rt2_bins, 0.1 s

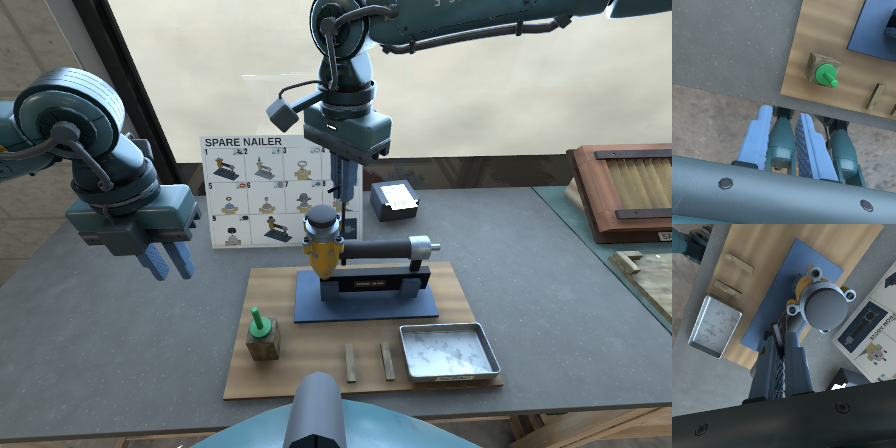R 461 -34 341, -1 0 -100, 73 68 0, 4. L 366 201 290, 1 -1 -100, 0 -100 1, 24. Base. Head -3 42. Camera 113 -4 593, 74 -4 -67, -5 -100 0

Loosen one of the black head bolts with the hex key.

0 129 129 127 127 128 119 254 128 128 128 128 128 128 200 128 128 128 128 128
